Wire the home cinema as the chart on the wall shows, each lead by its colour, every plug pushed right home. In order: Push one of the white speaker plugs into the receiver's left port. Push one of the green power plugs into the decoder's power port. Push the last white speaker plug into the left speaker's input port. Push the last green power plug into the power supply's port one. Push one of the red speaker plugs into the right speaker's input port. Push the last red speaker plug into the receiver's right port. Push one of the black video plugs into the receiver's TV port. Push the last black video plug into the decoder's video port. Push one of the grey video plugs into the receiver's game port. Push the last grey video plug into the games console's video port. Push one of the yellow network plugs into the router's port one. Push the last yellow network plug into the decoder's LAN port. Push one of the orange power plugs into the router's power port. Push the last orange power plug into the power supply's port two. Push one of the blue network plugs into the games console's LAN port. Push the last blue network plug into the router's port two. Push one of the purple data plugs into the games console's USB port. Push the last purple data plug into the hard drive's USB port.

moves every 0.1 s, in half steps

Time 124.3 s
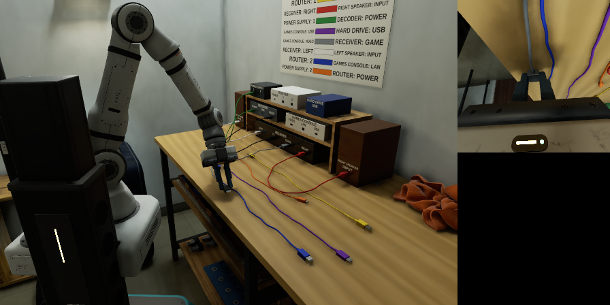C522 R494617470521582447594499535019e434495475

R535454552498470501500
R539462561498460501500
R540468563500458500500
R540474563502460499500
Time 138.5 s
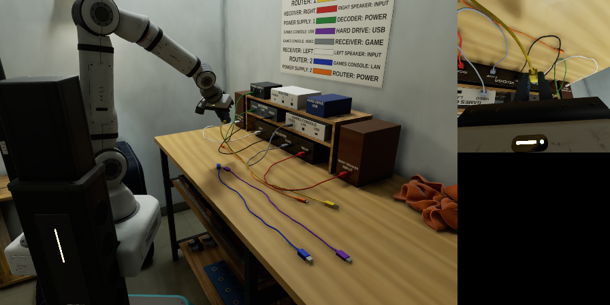C522 R496584546531582549416500554014e415490467

R543474519500522500500
R543474519500520500500
R543474519502520499500
R545472518500522500500
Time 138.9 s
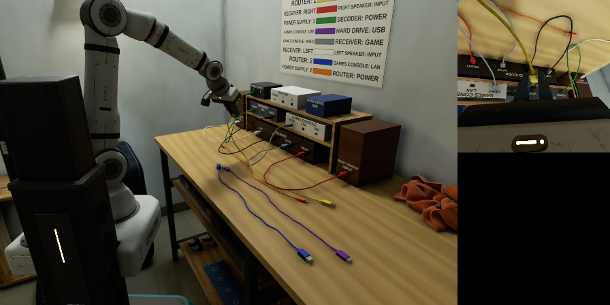C522 R504579549537582544423500564014e418490470

R559464524500528500500
R576454532500536500500
R587452535500540500500
R589458536500540500500
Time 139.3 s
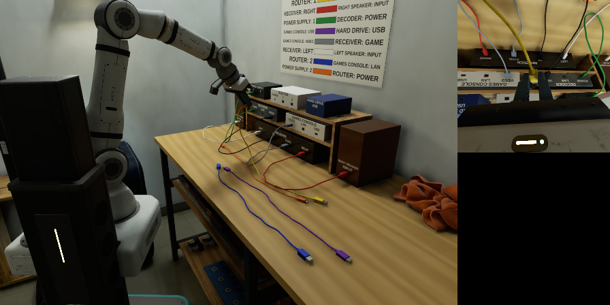C522 R519570556546582534441500581014e425493477

R590478538501532497500
R587500540501522497500
R572518533502512499500
R555524526
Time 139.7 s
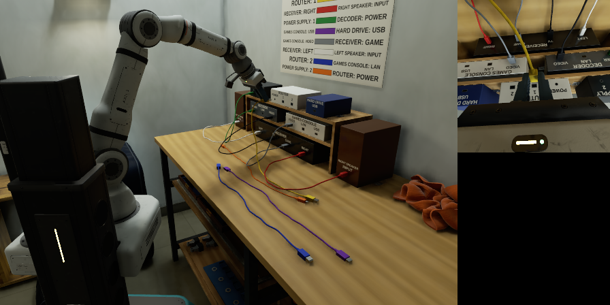C522 R536569563552582525456500590014e438499488

R538520517
R524510513
R514504506
R506502504
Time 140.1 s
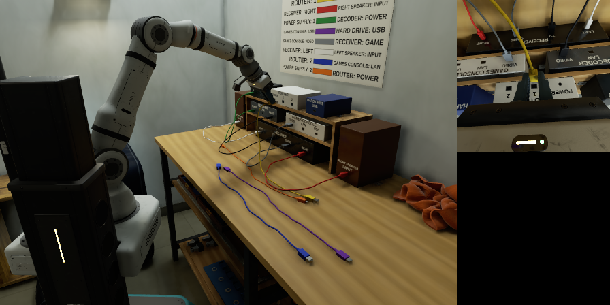C522 R542572566552582525456500590014e443502492

R503500501
hold
hold
R513498503
R524496508497500499500
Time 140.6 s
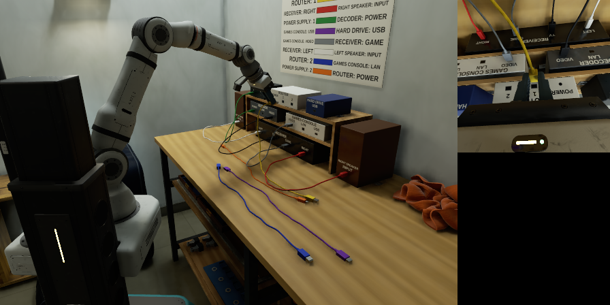C522 R543572566552582526456500590014e444503492

R529498510
R528498511
R522498509
R520500508
